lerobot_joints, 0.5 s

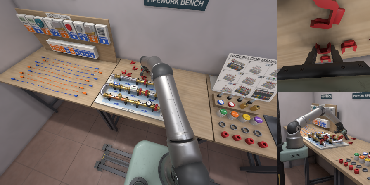R joints -27 66 -1 57 -30 37 61, 761 282 17, 49 -11 -87, 23 97 0, 38. Torso joints 526. Base. Camera 3 170 708, 57 16 -81, 27 -96 0
{"j1.pos": -27.2, "j2.pos": 66.1, "j3.pos": -1.2, "j4.pos": 57.1, "j5.pos": -30.2, "j6.pos": 36.9, "j7.pos": 61.3, "grip.pos": 35, "t1.pos": 525.7, "forward.pos": 0.0, "left.pos": 0.0, "turn_left.pos": 0.0}

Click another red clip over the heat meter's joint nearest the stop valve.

{"j1.pos": -28.6, "j2.pos": 64.5, "j3.pos": -2.9, "j4.pos": 57.1, "j5.pos": -29.1, "j6.pos": 40.3, "j7.pos": 65.4, "grip.pos": 0, "t1.pos": 525.7, "forward.pos": 0.0, "left.pos": 0.0, "turn_left.pos": 0.0}
